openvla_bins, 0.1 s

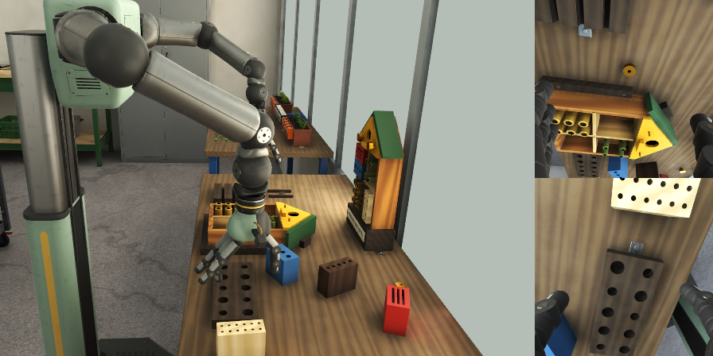R -44 201 984, -6 94 33, -93 7 -37, 108, tips 0 -64 145, 23 102 129, 0 62 146, -23 99 132. L -35 -62 1601, 1 100 3, 99 -1 16, 126, tips 0 75 145, 23 -74 147, 0 -74 147, -23 -74 147. Base. Camera 659, 4 -94 -33

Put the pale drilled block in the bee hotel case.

127 135 110 128 135 129 219 128 128 128 128 128 128 128 128 128 128 127 129 128 128 128 128 128 128 255 128 128 128 128 128 128 128 128 128 128 128 128 128 128 128
